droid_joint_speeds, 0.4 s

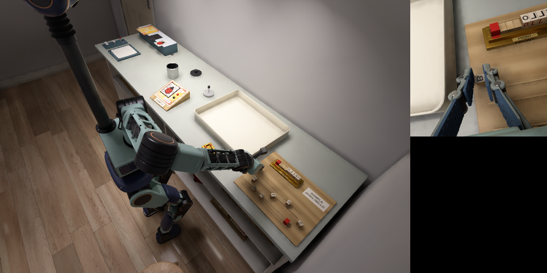R joints 101 65 57 113 -50 11 150, 459 -344 849, 66 8 -74, 12 -99 -1, 19. Torso joints 359. Base. Camera -96 -673 1714, 38 54 -75, 83 -55 3

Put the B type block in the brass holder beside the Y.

[0.07, -0.09, 0.11, 0.05, 0.08, 0.07, -0.01, 0.92, 0.000, 0.000, 0.000, 0.000]
